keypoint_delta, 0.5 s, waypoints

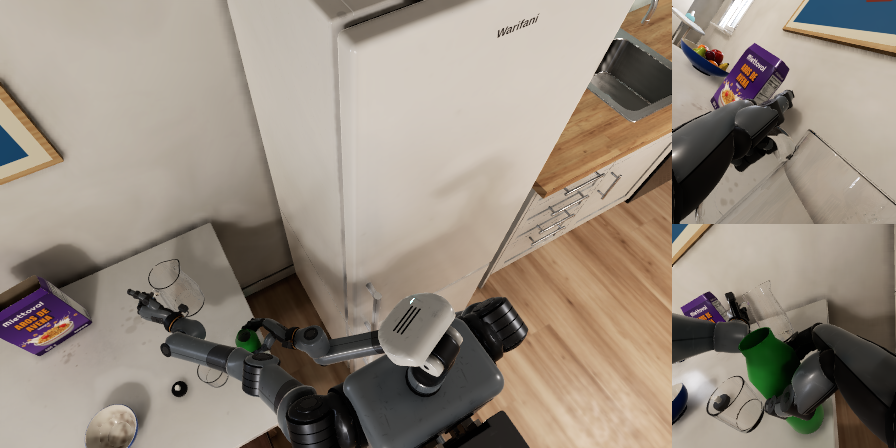R -315 1352 431, -81 46 -37, -42 -1 91, 60, tips 16 10 123, 27 86 124, 6 86 124, -16 82 121. L -651 1307 599, -33 13 94, 94 18 31, 0, tips 68 -94 79, 24 -38 61, 6 -44 55, -13 -42 55. Camera 2217, -3 84 54, 100 4 0

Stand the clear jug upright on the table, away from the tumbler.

R499500501495500513507500485t504534493i498480498m500488498r500495499 L502501500499500500499499500t498499500i503461542m500461556r498465550
